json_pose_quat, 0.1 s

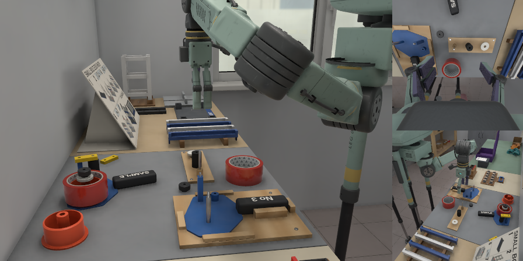R 563 -134 214, -1 0 -100, 0 -100 0, 95. Base. Camera 690 731 406, -13 -95 -30, -99 14 -1
{"arm": {"position": [0.563, -0.134, 0.214], "rotation": [0.001, 1.000, 0.000, -0.003], "gripper": 0.095}, "base": [0.000, 0.000, 0.000]}

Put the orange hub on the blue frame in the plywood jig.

{"arm": {"position": [0.605, -0.100, 0.198], "rotation": [0.000, 1.000, 0.000, 0.000]}}
